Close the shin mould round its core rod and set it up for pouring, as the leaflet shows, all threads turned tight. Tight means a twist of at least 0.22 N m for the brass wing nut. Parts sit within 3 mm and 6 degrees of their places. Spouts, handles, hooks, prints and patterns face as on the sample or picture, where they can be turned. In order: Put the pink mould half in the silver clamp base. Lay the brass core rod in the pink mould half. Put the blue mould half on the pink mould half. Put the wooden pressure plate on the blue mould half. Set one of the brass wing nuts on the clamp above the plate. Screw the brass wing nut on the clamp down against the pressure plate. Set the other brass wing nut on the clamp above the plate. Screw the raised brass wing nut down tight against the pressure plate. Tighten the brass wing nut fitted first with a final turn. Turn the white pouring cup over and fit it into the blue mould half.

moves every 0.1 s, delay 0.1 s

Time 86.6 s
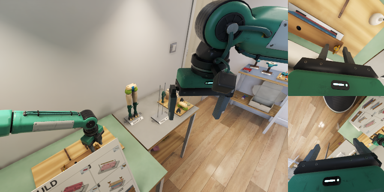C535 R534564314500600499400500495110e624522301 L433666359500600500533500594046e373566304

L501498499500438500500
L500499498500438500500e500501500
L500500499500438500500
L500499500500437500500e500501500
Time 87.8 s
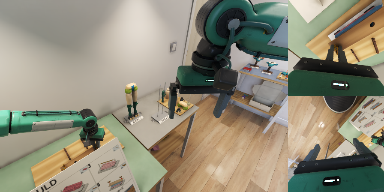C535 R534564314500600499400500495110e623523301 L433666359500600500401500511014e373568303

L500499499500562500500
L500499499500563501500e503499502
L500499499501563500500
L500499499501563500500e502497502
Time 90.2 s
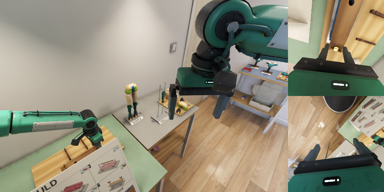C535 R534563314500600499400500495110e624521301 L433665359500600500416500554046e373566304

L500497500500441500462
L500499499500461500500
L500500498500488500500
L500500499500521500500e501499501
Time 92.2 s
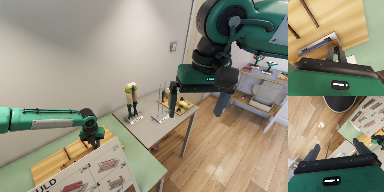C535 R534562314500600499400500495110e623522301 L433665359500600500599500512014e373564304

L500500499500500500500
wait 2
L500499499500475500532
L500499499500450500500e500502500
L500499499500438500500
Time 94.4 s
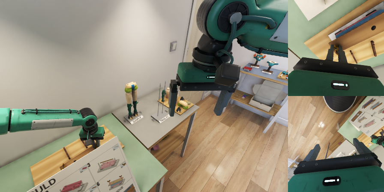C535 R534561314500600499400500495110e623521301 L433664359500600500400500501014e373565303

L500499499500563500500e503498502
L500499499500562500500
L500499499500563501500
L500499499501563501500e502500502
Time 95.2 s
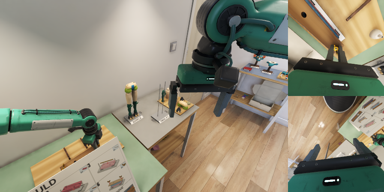C535 R534562314500600499400500495110e623522301 L433665359500600500532500595014e373565304

L500499499501563500500
L500499499501563500500
L500499499500555501532e502500502
L500498499500513500500
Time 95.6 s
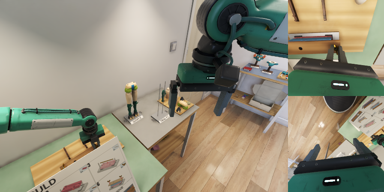C535 R534562314500600499400500495110e623521301 L433664359500600500590500544014e373564304

L500498499500468500500
L500499499500443500500e501501501
L501499499500438500500
L501499500500437500500
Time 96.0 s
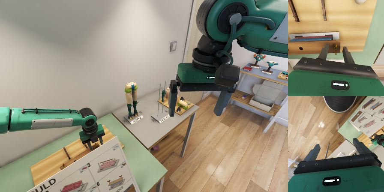C535 R534562314500600499400500495110e623521301 L433664359500600500578500562046e373564304

L500499499500437500500e500502500
L500499499500437500500
L500499499500438500500e501499501
L500500499500438500500
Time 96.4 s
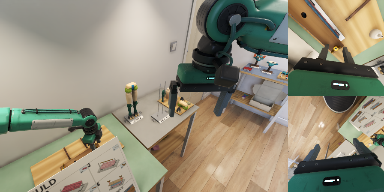C535 R534562314500600499400500495110e623522301 L433664359500600500489500599046e373565304

L500499499500438500500
L500499499500437500500e500502500
L500499499500437499500
L501499499500438499500e501501501
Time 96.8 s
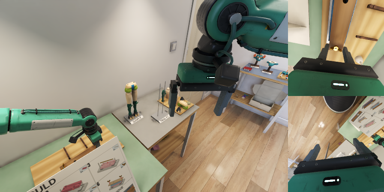C535 R534562314500600499400500495110e623521301 L433664359500600500422500563046e373565303

L500499499500442500462
L501499499500462500500
L501499499500488500500
L500499499500521500500e503499502
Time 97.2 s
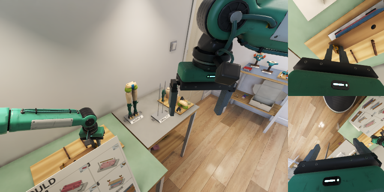C535 R534561314500600499400500495110e623521301 L433663359500600500400500491015e373565303

L500499499500547500500
L500499499500560500500e502498502
L500499499500563500500
L500499499500563501500e501500501
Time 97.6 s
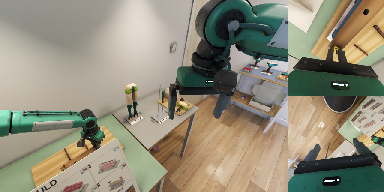C535 R534563314500600499400500495110e623522301 L433665359500600500409500542014e373566304

L500499499501563501500e504498503
L500499499501563500500
L500499499500562500500
L500499499500563500500e502500502
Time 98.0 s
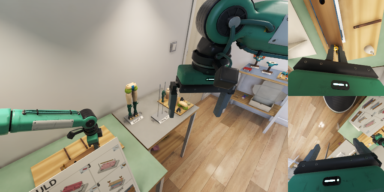C535 R534563313500600499400500495110e623522301 L433666359500600500477500597014e373566304

L500499499501563501500
L500499499501563501500e502498502
L500499499501562500500
L500499499500563500500e502499502
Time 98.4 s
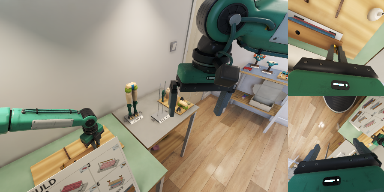C535 R534562314500600499400500495110e623521301 L433664359500600500570500571014e373564304

L500499499500555500532
L500499499500513500500
L500499499500467500500e501500501
L500499499500443500500
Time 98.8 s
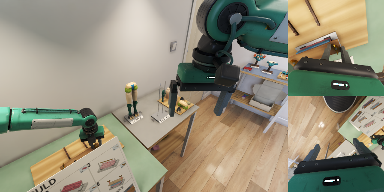C535 R534562314500600499400500495110e623521301 L433664359500600500596500527044e373564304

L501499500500438500500
L500500499500438500500e500502500
L500499499500438500500
L500499499500438500500e502499502
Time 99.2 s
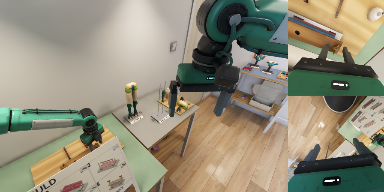C535 R534562314500600499400500495110e623521301 L433665359500600500543500590046e373564304

L500499499500437500500
L501499499500437500500
L501499499500438499500e500503500
L500499499500438499500
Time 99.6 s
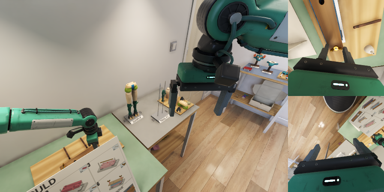C535 R534561314500600499400500495110e623521301 L433664359500600500447500585046e373565304

L500499499500438500500e501500501
L500499499499438500500
L501499499500442500462
L500499499500461500500e501501500
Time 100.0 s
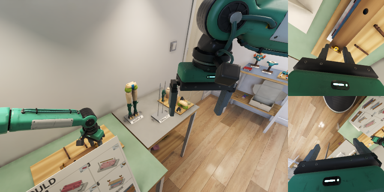C535 R534561314500600499400500495110e623521301 L433664359500600500403500523046e373564304

L500499499500484500500
L500499499500496499500
hold
L500499499500500500500
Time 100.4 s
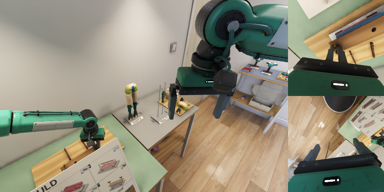C535 R534564313500600499400500495110e624522301 L433666359500600500401500488014e373567304

hold
hold
hold
L500500499500523500500
L500500499500546500500e502499502
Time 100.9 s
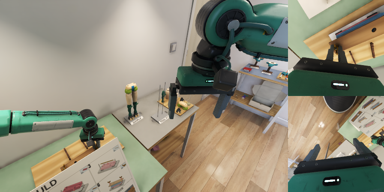C535 R534564314500600499400500495110e623522301 L433666359500600500400500490014e373567303

L500500499500557500500
L500500499501557501500
L500500499501557501500e503499502
L500500499500557500500
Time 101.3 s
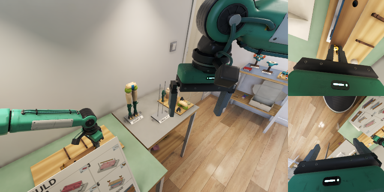C535 R534562314500600499400500495110e623522301 L433665359500600500423500564014e373566303

L500500499500557500500
L500500499500557500500e501500501
L500500499501557500500
L500500499501558500500e502498502
